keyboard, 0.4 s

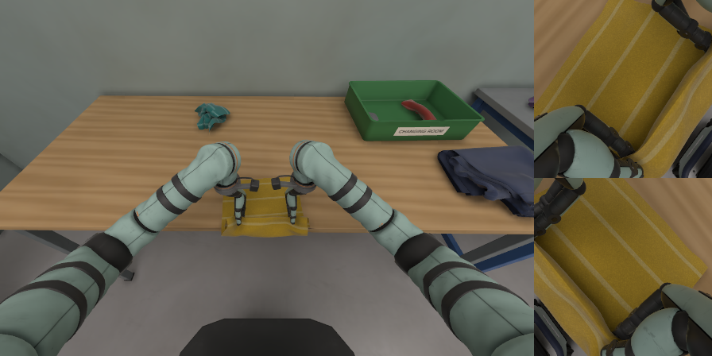R 69 504 269, 0 78 -62, -13 62 78, 0, tips 13 29 106, 15 44 106, 6 41 107. L -76 505 264, 0 78 -62, -13 -62 -78, 0, tips 13 -33 106, 18 -44 106, 2 -40 106. Base. Head 0 42. Camera 543, 0 77 63, 100 0 0

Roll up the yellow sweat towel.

R> f9 w10 k12 x1 L> f8 w9 k12 l1
